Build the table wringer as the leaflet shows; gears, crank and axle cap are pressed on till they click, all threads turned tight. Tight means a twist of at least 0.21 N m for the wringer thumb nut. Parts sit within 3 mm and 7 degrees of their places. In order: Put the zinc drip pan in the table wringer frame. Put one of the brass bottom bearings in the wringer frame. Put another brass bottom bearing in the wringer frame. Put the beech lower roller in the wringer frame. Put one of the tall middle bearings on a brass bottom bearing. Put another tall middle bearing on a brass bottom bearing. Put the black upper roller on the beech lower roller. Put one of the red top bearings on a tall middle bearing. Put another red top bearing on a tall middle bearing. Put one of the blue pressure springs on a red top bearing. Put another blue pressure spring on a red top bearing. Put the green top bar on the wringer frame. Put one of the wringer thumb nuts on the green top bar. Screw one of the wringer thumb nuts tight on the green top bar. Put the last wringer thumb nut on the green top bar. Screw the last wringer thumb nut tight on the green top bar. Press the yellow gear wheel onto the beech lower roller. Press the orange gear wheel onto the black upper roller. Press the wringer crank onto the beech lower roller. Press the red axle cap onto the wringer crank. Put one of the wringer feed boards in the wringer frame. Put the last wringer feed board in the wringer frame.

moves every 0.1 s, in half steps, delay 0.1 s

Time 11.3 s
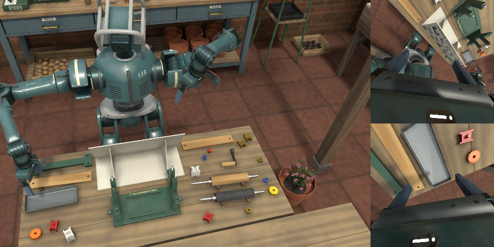C547 R357815446504600496510495401110e317750514 L513727501474596512441494419110e558699559

R537542493506478505500 L569600496509476507500
R518520496502488502500 L569600496509476507500
L567596496507476507500
R498500500500500500500 L563590496507478507500
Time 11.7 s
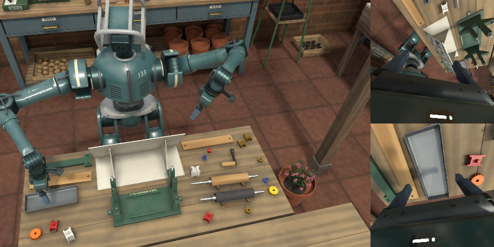C547 R366825445500600500528500404110e322754505 L528748501466593513457497410110e569715563

L555580497505480507500
L542560498504484504500
L528540499502490502500e509530507
L514520499502494500500e506520503
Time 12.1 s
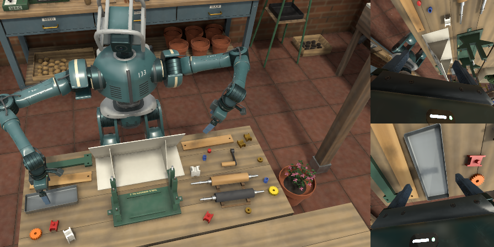C547 R365825445500600500528500404110e322754505 L539765500460591512471499404110e573725567

R500500500
hold
hold
hold
R500520500
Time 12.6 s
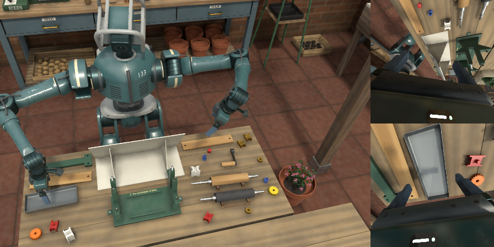C547 R365825445500600500528500404110e322754505 L541768500459591511473500404110e574728567

R500540502
R500554502
R500556500500502500500
R500548500
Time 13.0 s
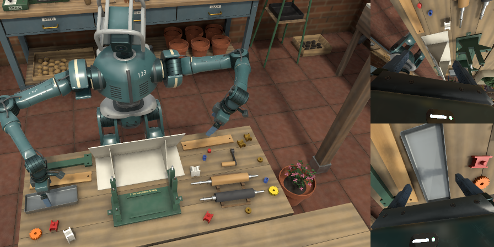C547 R365832445500600500528500404110e322756504 L541768500459591511473500404110e574728567

R500538500
R500530500
R502526500
R500516500
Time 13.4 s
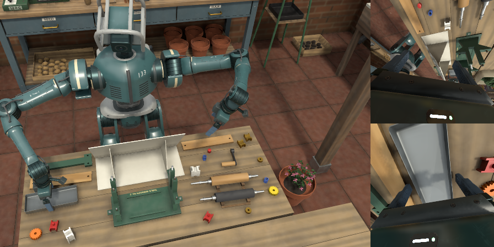C547 R365841445500600500528500404110e324759502 L541768500459591511473500404110e574728567

hold
R500500500
R500500500500500500475
hold
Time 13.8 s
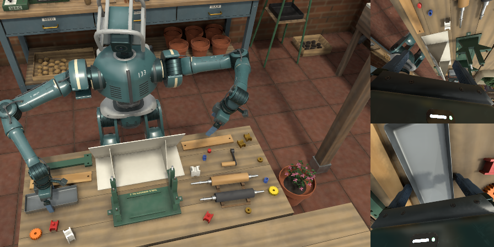C547 R366843445500600500528500404110e324760502 L541768500459591511473500404110e574728567

hold
hold
hold
hold
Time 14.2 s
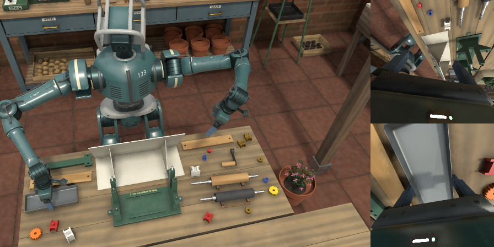C547 R365843445500600500528500404090e324760502 L541768500459591511473500404110e574728567

R500498500500500500495
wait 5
R500478500
R504456500
R513428493
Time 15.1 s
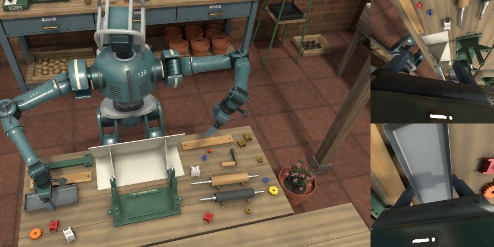C547 R365840445500600500528500404090e324759502 L541768500459591511473500404110e574728567

R527410489
R548402478
R565406470e528484456
R576408465
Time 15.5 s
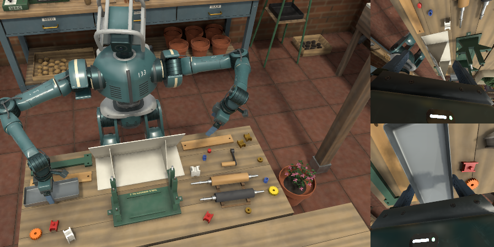C547 R373822442500600500527500404090e324756501 L541768500459591511473500404110e574728567

R576410463
R578412463
R578412463
R578410463500502500500
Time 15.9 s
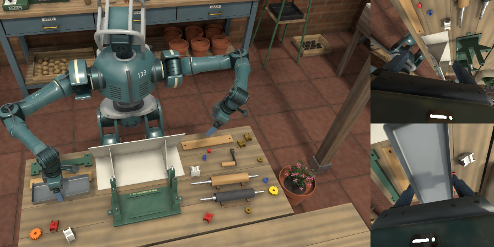C547 R389803434500600501527500404090e334753489 L541768500459591511473500404110e574728567

R576410463
R578412465
R583416470
R592426479e586454460
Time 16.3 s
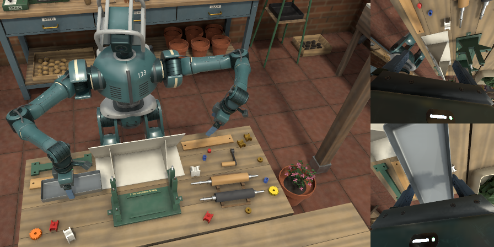C547 R403786427500600501526501404090e349747477 L541768500459591511473500404110e574728567

R603438490e587446468
R610454504e585454476
R615472517498502500500e584470480
R616492531
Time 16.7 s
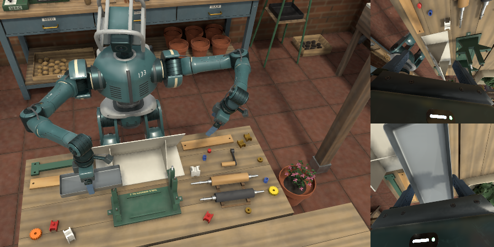C547 R427772426500600501526501404090e367737470 L541768500459591511473500404110e574728567

R617502539
R614508543
R612510543 L500500500
R605510540500502498500
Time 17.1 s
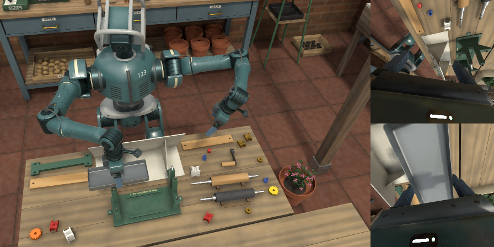C547 R452773434499600500525500403090e384735468 L541768500459591511473500404110e574728567

R593508535
R570506527
R546504518500500500500
R523502508
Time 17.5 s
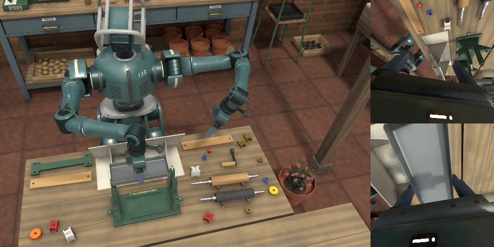C547 R469775441500600500524500403090e400735468 L541768500459591511473500404110e574728567

hold
hold
hold
Re498488502
Re495468506
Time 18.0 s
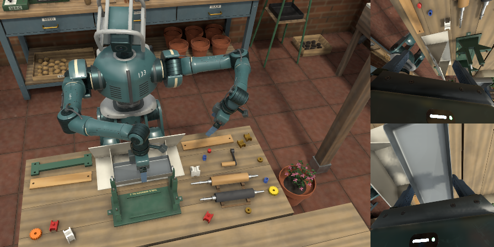C547 R471775441500600500524500403090e402735469 L541768500459591511473500404110e574728567

Re495454510
Re497452512
Re501452514
Re504452516
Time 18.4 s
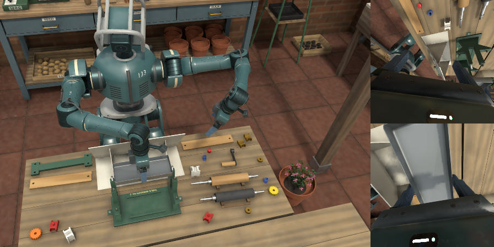C547 R471775441500600500525500403090e402727470 L541768500459591511473500404110e574728567

Re506454519
Re508456519
Re510460519
hold
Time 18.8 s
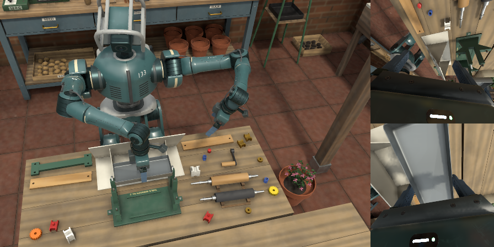C547 R471775441500600500525500403090e403718474 L541768500459591511473500404110e574728567

hold
hold
R498508502
R498518502
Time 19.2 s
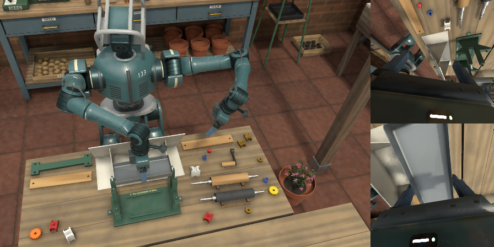C547 R471775441500600500525500403090e404715476 L541768500459591511473500404110e574728567

R500524500
R500522500
R500514502e502500500
R500504500
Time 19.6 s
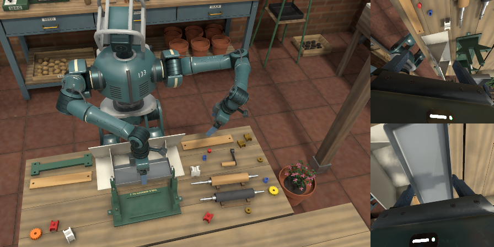C547 R471780442500600500525500403090e404717475 L541768500459591511473500404110e574728567

hold
hold
R506518505502500500500
R509538507502500498500
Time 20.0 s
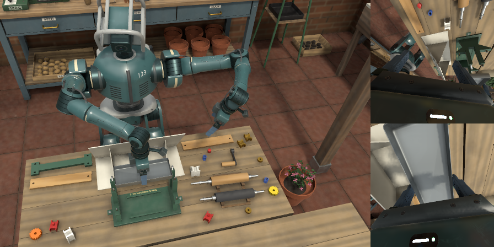C547 R471780441500600500525500403090e404716475 L541768500459591511473500404110e574728567

R508556505
R502562502
R500568502
R498570500500500500504
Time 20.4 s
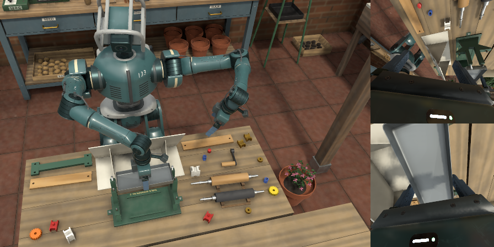C547 R472791442501600501525501403090e405721473 L541768500459591511473500404110e574728567

R498572500
R498572502
R500570502e511530495
R500568500e513532495
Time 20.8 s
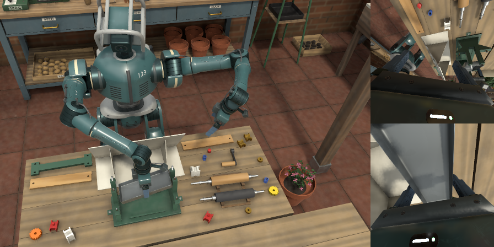C547 R472806443501600501525501403090e405729471 L541768500459591511473500404110e574728567

R500568500e513534495
R500570502
R500570502500502500500
R500566500
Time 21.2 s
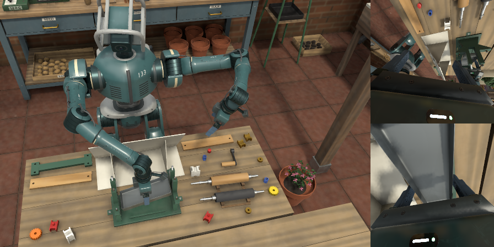C547 R472823443501600501525501403090e408736470 L541768500459591511473500404110e574728567

R500558500
R500548500
R500534500
R500526502
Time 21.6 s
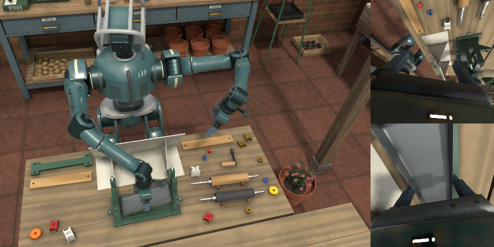C547 R472834443500600501524501403090e410744470 L541768500459591511473500404110e574728567

R502518502
R502510502500500498500
hold
hold
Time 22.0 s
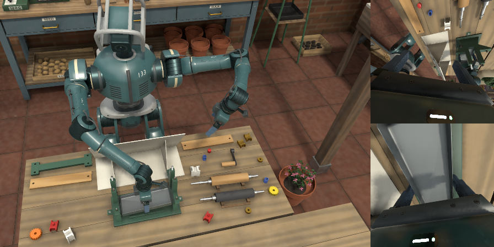C547 R472837443499600502525502403090e411746470 L541768500459591511473500404110e574728567

R504500500
R502500496498500498500
R503500494
R503504494496500498500
R502510496
R502512498
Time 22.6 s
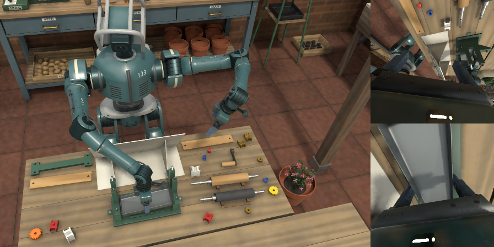C547 R472837442500600501525501403090e411747470 L541768500459591511473500404110e574728567

R500514498
R500516500
R500518500
R500516500
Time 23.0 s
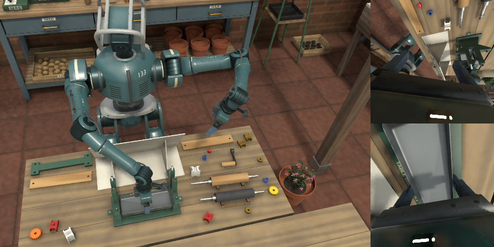C547 R472839442499600500525500403090e412748470 L541768500459591511473500404110e574728567

R500500500500500500500
hold
hold
hold
